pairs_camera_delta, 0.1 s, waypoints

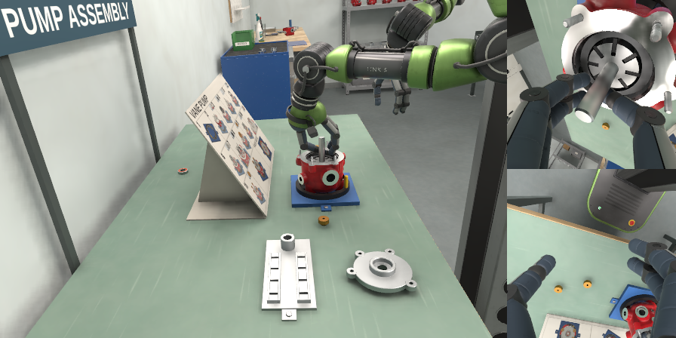R 393 -188 1100, 8 91 41, 31 37 -88, 82, tips 0 -51 145, 12 49 146, -12 49 146. L 182 -51 946, 50 66 56, -86 37 34, 5, tips 0 12 145, 12 -10 147, -12 -10 147. Base. Camera 1319, -9 -91 -41

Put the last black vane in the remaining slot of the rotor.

R: position x=+0 y=+0 z=+0 rotation rx=-0.1 ry=-0.3 rz=-0.2 thumb thumb_x=+0 thumb_y=+0 thumb_z=+0 index index_x=+0 index_y=+0 index_z=+0 middle middle_x=+0 middle_y=+0 middle_z=+0 | L: position x=+3 y=-16 z=-4 rotation rx=+0.5 ry=+0.0 rz=+0.4 grip=+2 thumb thumb_x=+0 thumb_y=+2 thumb_z=+0 index index_x=+0 index_y=-2 index_z=+0 middle middle_x=+0 middle_y=-2 middle_z=+0 | base forward=+0 left=+0 turn_left=+0.1
